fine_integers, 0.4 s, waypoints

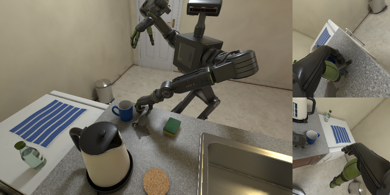R 426 9 329, 0 0 -100, 100 0 0, 96, tips 15 -12 123, 21 106 124, 4 106 125, -13 107 122, -28 104 102. L 524 220 20, 18 5 -98, -59 80 -6, 27, tips 15 -26 125, 23 -68 125, 6 -68 125, -10 -40 66, -22 -39 60. Camera 738 718 559, -33 -71 -62, -91 42 0
42628,894,32904,-22214,-22215,20,9600,1492,-1201,12307,2112,10562,12425,393,10631,12533,-1256,10666,12164,-2816,10434,10224,52359,21957,1970,-9340,28010,-83,2677,1498,-2609,12452,2348,-6794,12506,602,-6777,12535,-1008,-4031,6624,-2152,-3926,5989

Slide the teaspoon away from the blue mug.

42625,904,32903,-22215,-22210,-10,9600,1492,-1200,12307,2113,10562,12425,393,10631,12533,-1256,10666,12164,-2816,10434,10224,52390,22043,1768,-9342,28009,-80,2693,1513,-2600,12457,2345,-6794,12550,600,-6795,12542,-1010,-4035,6624,-2089,-3918,5929
